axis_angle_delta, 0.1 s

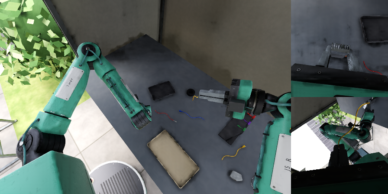R 633 56 1198, -47 81 -34, -14 -45 -88, 3. L 499 293 874, 29 63 -72, 91 -42 -1, 39. Base. Camera 348 -51 1573, 26 46 -85, 84 -54 -3

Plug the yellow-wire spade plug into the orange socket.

right position: 0.0 0.0 0.0; gripper: 0.0
left position: 0.0 0.0 0.0; rotation: 0.45 0.87 0.21 0.1; gripper: 7.4
base: 0.0 0.0 0.0
